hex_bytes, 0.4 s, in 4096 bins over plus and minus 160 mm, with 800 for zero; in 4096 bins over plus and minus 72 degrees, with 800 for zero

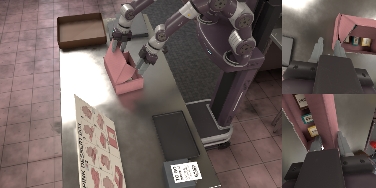R -119 907 1104, -28 95 -16, -90 -31 -30, 42. L 2 891 933, -44 88 -14, -31 0 95, 31. Base. Camera 1086, 1 76 65, 100 -1 0

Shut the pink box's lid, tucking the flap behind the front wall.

81471D85A7ED7FC7FA8E38523E47F98007AC7FF92F800800800
